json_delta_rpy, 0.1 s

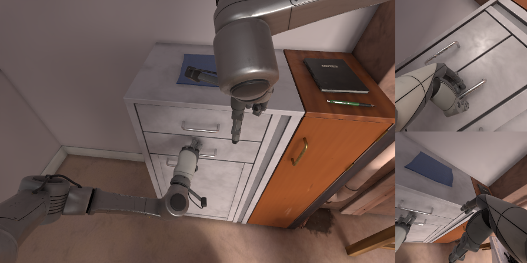R 491 -57 349, 1 -3 -100, 91 -41 2, 104, tips 9 -10 133, 25 112 135, 7 113 136, -11 44 71. L 592 68 62, 80 -9 -59, -59 6 -81, 28, tips 15 -27 134, 26 -73 135, 7 -70 134, -11 -44 67. Camera 134 10 685, 67 8 -74, 12 -99 0

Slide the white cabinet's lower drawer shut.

{"left": {"grip": 0.32, "middle": {"middle_x": -0.4, "middle_y": -2.4, "middle_z": 0.2}}}
